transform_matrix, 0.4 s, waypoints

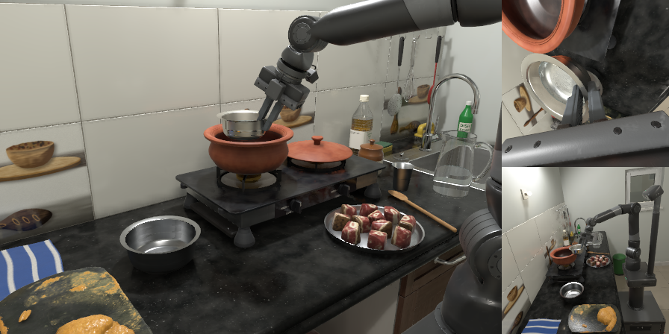R 519 195 335, 40 21 -89, -81 -38 -46, 11. Camera -208 766 551, 76 -56 -33, -59 -81 0
matrix: 0.433 -0.805 0.405 0.519 -0.901 -0.379 0.211 0.195 -0.016 -0.456 -0.890 0.335; gripper: 0.011

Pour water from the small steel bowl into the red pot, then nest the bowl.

matrix: 0.286 -0.848 0.446 0.584 -0.958 -0.247 0.144 0.116 -0.012 -0.469 -0.883 0.345; gripper: 0.000
